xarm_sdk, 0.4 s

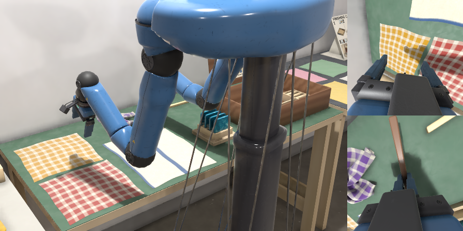R 600 -299 862, 15 -8 -99, -56 -83 -2, 13. L 550 171 964, 41 -10 -90, -88 20 -43, 94. Base. Camera -680 1035 1678, 60 -68 -42, -75 -66 -1
right.set_servo_cartesian([599.8, -299.3, 861.6, -178.7, -9.7, -34.2])
right.set_gripper_position(116)
left.set_servo_cartesian([549.8, 170.7, 964.5, -154.7, -0.2, -103.1])
left.set_gripper_position(850)
base.move(0.0, 0.0, 0.0)

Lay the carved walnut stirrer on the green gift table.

right.set_servo_cartesian([599.2, -297.0, 861.7, -178.7, -9.4, -34.9])
right.set_gripper_position(83)
left.set_servo_cartesian([549.9, 170.5, 964.3, -154.7, -0.2, -103.1])
base.move(-0.2, 0.0, 0.0)
